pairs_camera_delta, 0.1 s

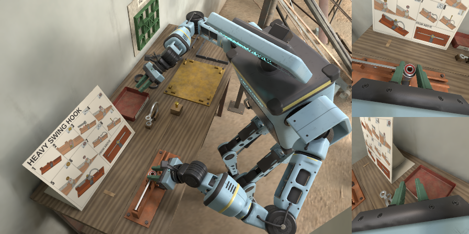R -175 -143 1212, -71 69 18, -51 -67 54, 26. L -92 224 994, -76 13 63, 37 -71 59, 31. Base. Camera 1001, 1 -64 -77

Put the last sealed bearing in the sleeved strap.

R: position x=+0 y=+0 z=+0 | L: position x=+0 y=+3 z=+3 rotation rx=-0.1 ry=+0.1 rz=+0.0 grip=-31 | base forward=+0 left=+0 turn_left=+0.0
